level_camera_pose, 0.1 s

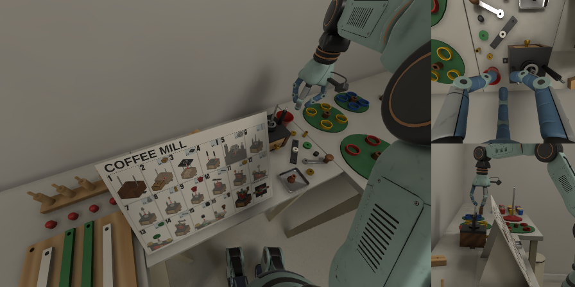R 299 363 461, -1 100 0, -99 -1 16, 28, tips 0 -22 147, 19 11 146, -19 11 147. Camera 557, 0 79 61, 100 0 0
R575591365499600500401499516028t500500500i500500500m500500500

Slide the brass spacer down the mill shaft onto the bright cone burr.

R584600366500600500401500517028m499500500
